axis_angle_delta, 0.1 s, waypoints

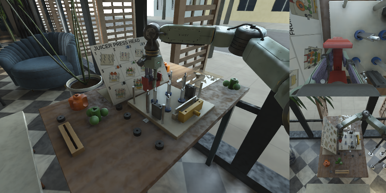R 787 -52 77, -1 0 -100, -100 1 1, 23. Base. Camera 313 407 422, 64 -55 -54, -66 -75 -1

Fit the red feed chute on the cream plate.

position: 0.0 0.0 -1.2; gripper: 1.3
